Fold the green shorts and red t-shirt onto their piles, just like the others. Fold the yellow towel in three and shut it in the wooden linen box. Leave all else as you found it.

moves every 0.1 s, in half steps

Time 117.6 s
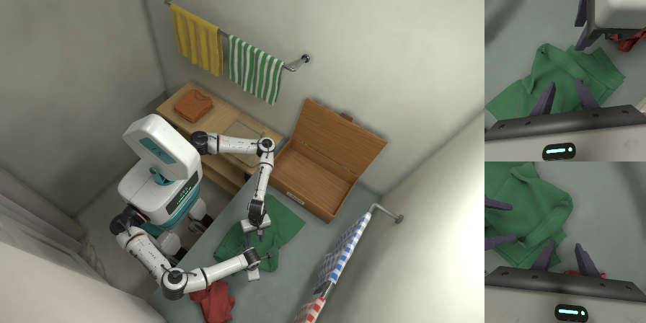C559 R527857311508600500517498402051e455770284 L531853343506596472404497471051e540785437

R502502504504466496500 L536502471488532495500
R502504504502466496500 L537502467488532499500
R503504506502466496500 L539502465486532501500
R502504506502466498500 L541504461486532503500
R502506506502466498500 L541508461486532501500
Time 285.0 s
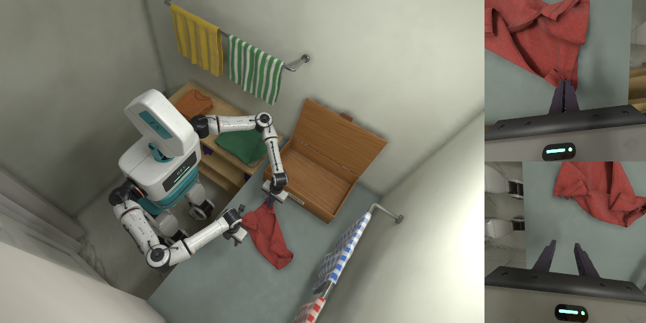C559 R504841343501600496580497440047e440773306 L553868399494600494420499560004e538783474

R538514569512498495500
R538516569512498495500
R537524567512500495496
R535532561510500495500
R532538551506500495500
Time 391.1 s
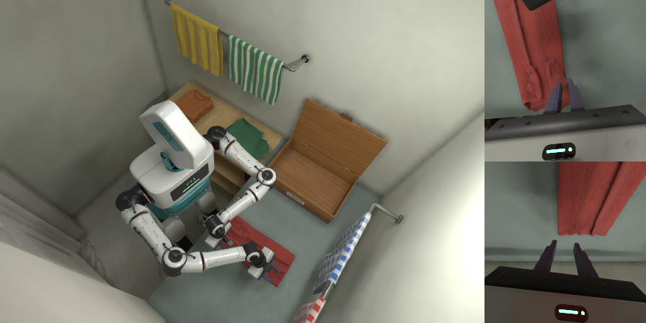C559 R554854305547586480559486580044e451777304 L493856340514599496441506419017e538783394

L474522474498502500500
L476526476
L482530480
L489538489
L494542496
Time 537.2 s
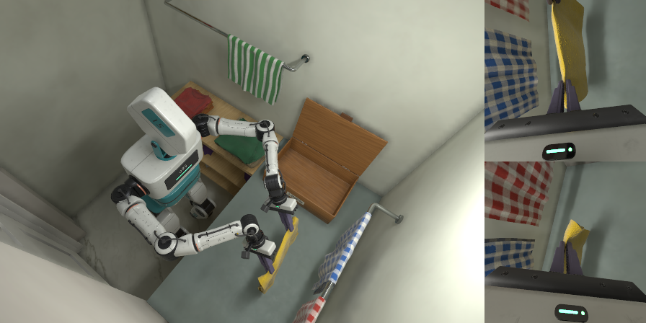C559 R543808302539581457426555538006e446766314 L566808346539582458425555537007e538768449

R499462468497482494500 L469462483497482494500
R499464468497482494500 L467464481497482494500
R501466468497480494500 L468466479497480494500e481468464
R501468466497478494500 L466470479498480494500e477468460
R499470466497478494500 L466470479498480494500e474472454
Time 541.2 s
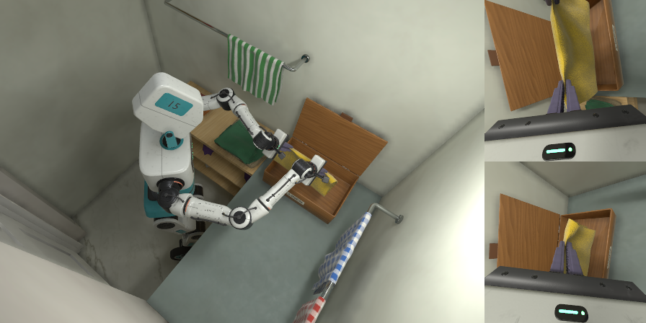C559 R608791413559572537453567442006e512769343 L570791445558572537453567443007e493753482

R500500496 B500500535
R500500498500500500500 L500500498 B500500525
R500500498 B500500514
R500498496 L498500496 B503500504
B514500499
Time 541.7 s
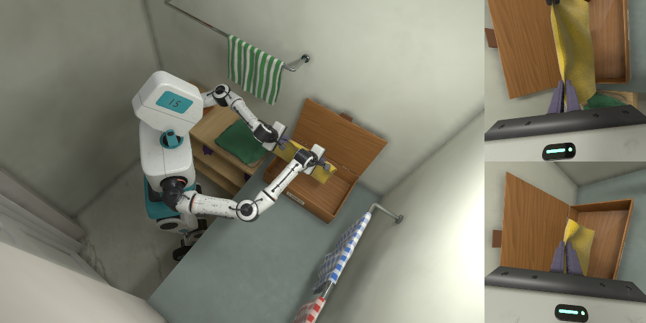C559 R609791425556572540457567440006e518769351 L569791454556572541457567440007e488753488

B528500499
B539500500
B540500500
R500502500 B531500499
B514500499
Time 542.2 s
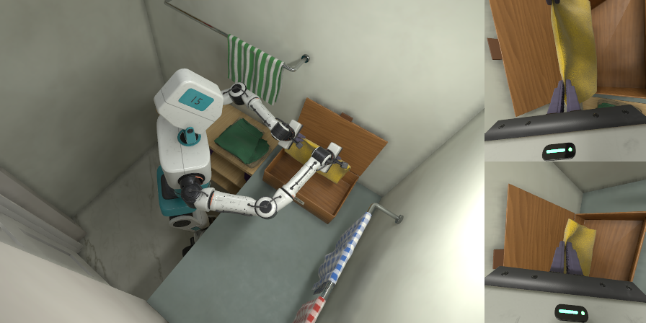C559 R627792428556572540456567440006e535769355 L587792458556572541457567440007e506753491

hold
hold
hold
L504502500
hold
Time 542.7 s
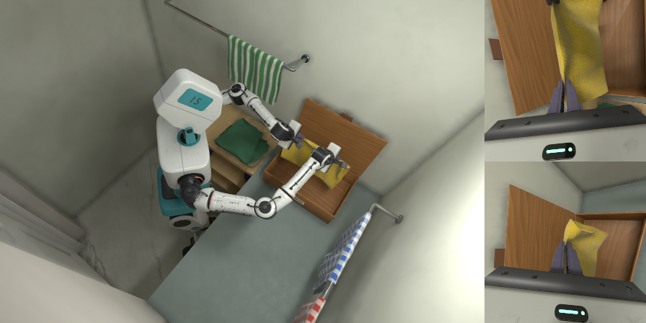C559 R627791428556572540457567440006e535769355 L587792457556572541457567440007e506753491

hold
hold
hold
hold
hold
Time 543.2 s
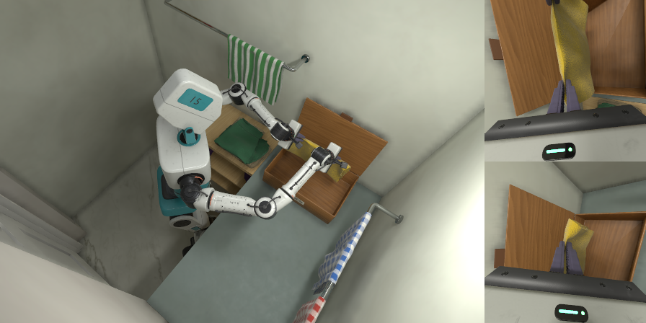C559 R627791428556572540457567440006e536769355 L587792457556572541457567440007e506753491

hold
hold
hold
hold
hold
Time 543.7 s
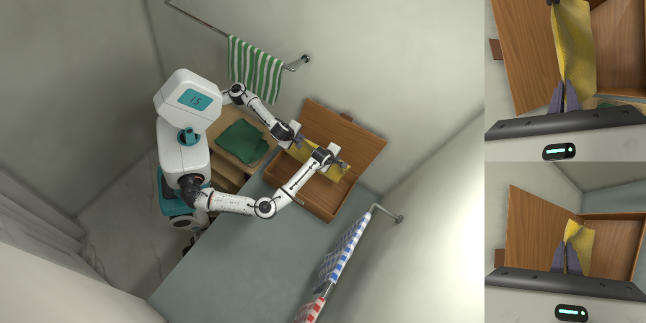C559 R627791428556572540457567440006e536769355 L587792457556572541457567440007e506753491

hold
hold
hold
hold
hold
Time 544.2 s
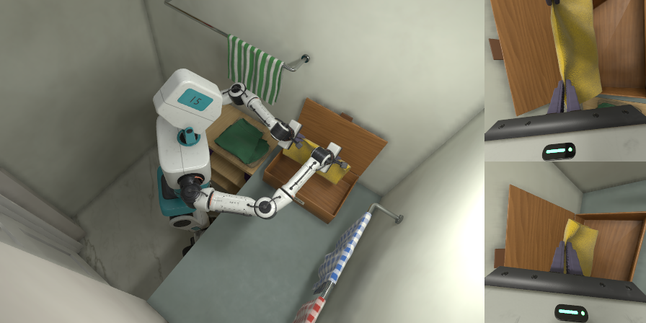C559 R627791428556572540457567440006e536769355 L587792457556572541457567440007e506753491

hold
hold
hold
hold
hold
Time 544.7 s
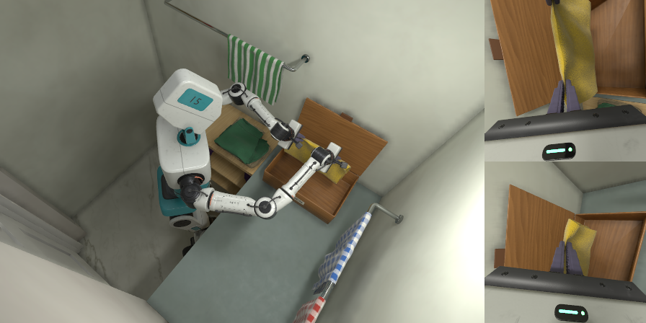C559 R627791428556572540457567440006e536769355 L587792457556572541457567440007e506753491

hold
hold
hold
hold
hold
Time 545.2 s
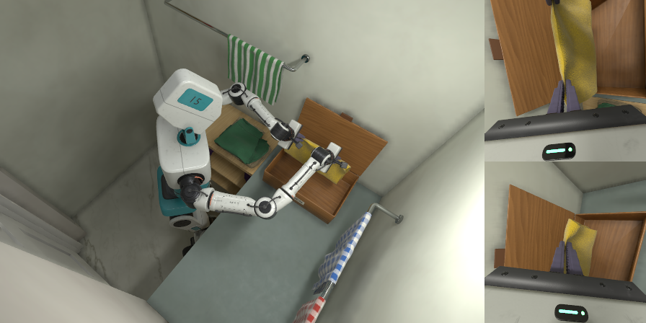C559 R627791428556572540457567440006e536769355 L587792457556572541457567440007e506753491

hold
hold
hold
hold
hold
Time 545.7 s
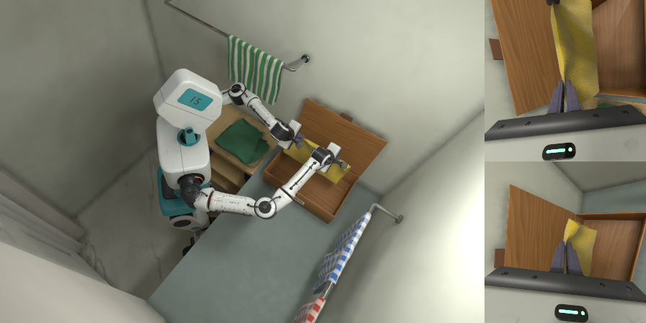C559 R627791428556572540457567440006e536769355 L587792457556572541457567440007e506753491

hold
hold
hold
hold
hold
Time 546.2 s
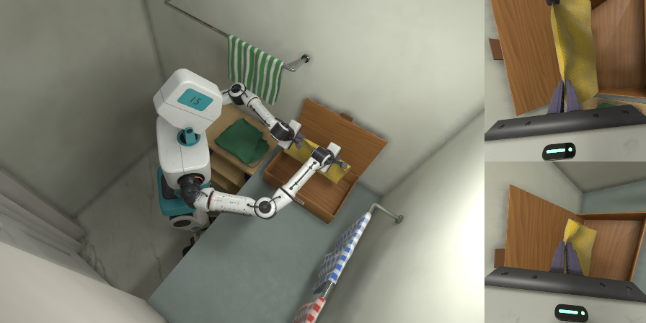C559 R627791428556572540457567440006e536769355 L587792457556572541457567440007e506753491

hold
hold
hold
hold
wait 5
R502502502 L502502502
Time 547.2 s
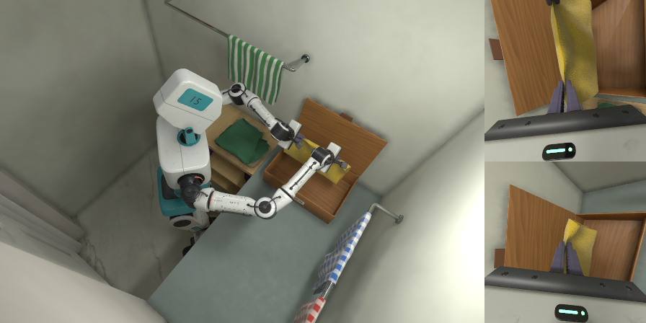C559 R627791428556572540457567440006e536769355 L587792457556572541457567440007e506753491

R504504504 L504504504
R509510509502500498500 L509508509502500498500
R513514511504500496500 L513514511504500496500
R517520515504500496500 L517520515504500496500
R521522518504498494500 L519522518506500495500
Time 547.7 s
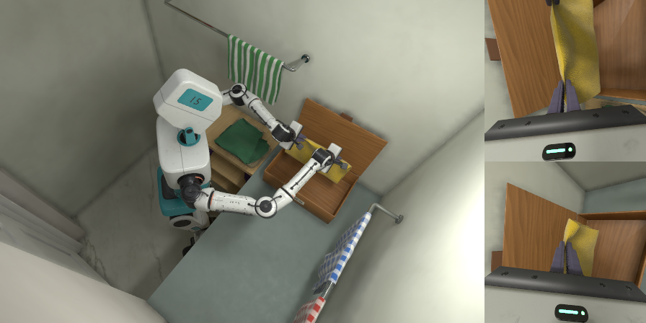C559 R630795431558570542458570442006e536771356 L590795461558570543458570442007e507755492

R520524520506498495500 L520524520506498495500
R521526518506500495500 L521526518506498495500
R521528518506500495500 L521526518506500495500
R518528520506500495500 L519528518506500495500
R519528518506500495500 L516530519506500495500
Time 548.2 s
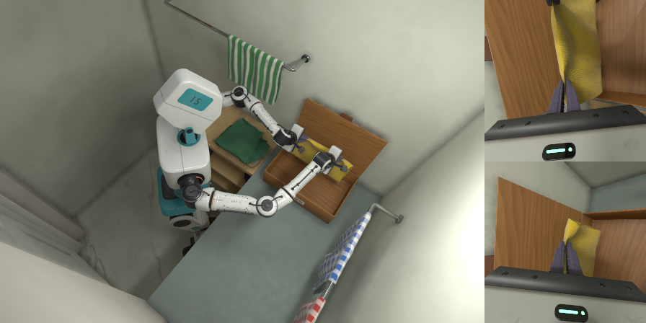C559 R635802436560565546461574446006e537777359 L595802465560565547461575446007e509760493

R517530517506500495500 L517530517506500497500
R515530517508500495500 L517530517506500497500
R515532517508500495500 L515530515506500495500
R515532515506500495500 L511532515506500495500
R513532515506500495500 L511532515506500495500
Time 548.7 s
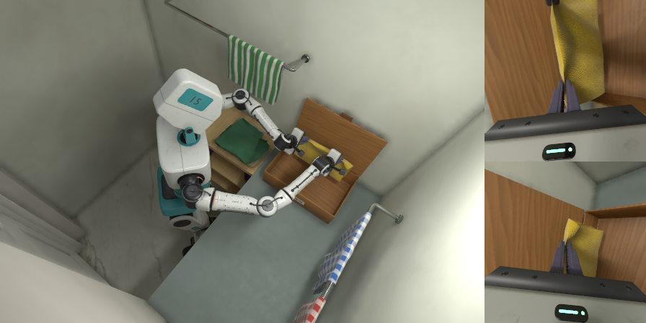C559 R640812441563559550464580451006e538783362 L600812470563559551465580451007e510765494

R511534515506500495500 L511532515506500495500e502512502
R511534515506500495500 L511532513506500495500
R511532513506500495500 L511534513504500496500
R509534513506500495500 L509536513504500496500
R509534513504500494500 L509534513506500497500
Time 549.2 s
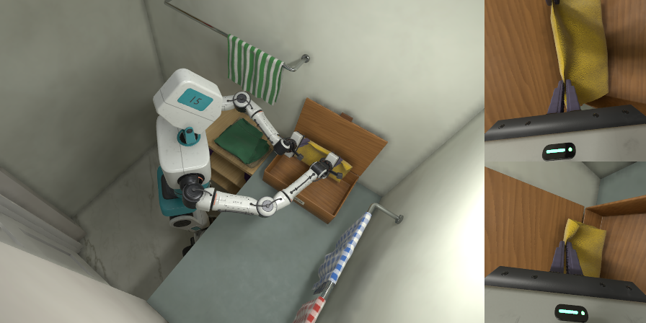C559 R642821445565554554468584456006e538790364 L603821474565554554468584455007e511770494

R509536511504500496500 L509534511506502497500
R507536509506500497500 L507536509504500496500
R505536506506500497500 L503536508504500496500
R502538500500500500500 L500538500498500500500
R497538494492500505500e501498508 L494540496492500505500
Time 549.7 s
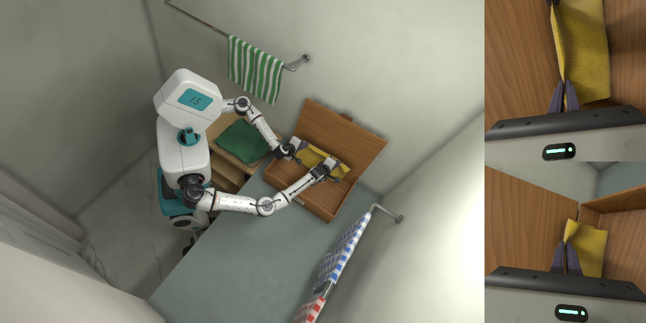C559 R644832446566552555468585457006e537796367 L604832475566553554469584456007e512777494

R487538487485500509500 L489538487487500509500
R484534479485500511500 L484534479485500513500
R480532472485500513500 L480530472485500513500e500502498
R478528472485500513500 L480528472485500511500
R478526472485500511500 L478526470485500511500
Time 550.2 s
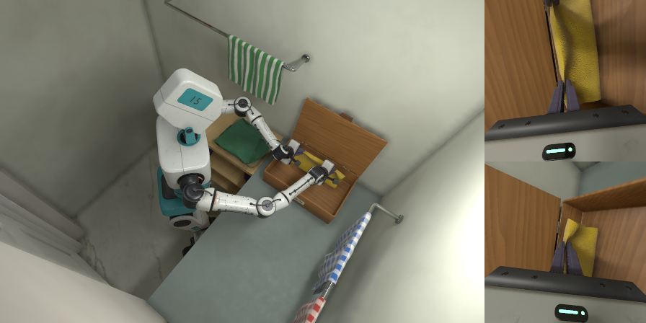C559 R639841440560565546460574446006e537794366 L599841469560566546460574446007e512779494

R478526470485500511500 L476526472485500511500
R478526470485500511500 L478526470485500511500
R478526470485500511500 L478526470485500511500
R478526470485500513500 L478526470485500511500
R478528470485500513500 L478528472485500511500
